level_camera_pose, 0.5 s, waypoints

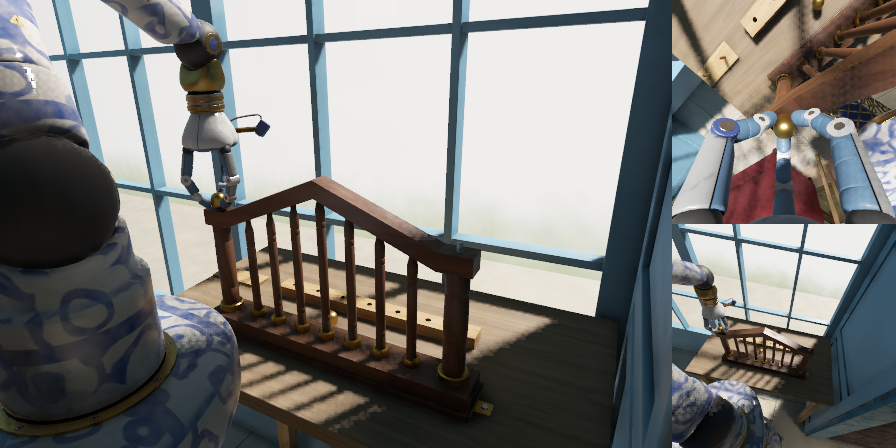R -216 221 767, 0 100 0, -19 0 -98, 20, tips 0 -17 146, 16 9 146, -15 9 146. Base. Camera 473, -1 34 94, 100 4 0
R446555442500600500481500402020t500500500i500500500m500500500 B500500500

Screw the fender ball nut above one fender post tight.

R446555442500600500549500413027t500496500i504502500m496502499
